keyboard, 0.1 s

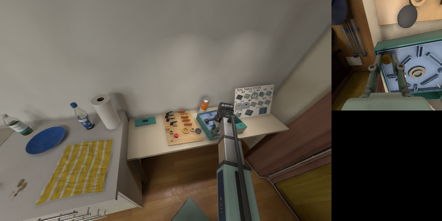R 368 694 493, 1 100 -1, -11 1 99, 26. Base. Camera 789, 0 70 72, 100 0 0

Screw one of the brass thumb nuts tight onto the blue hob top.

> x10
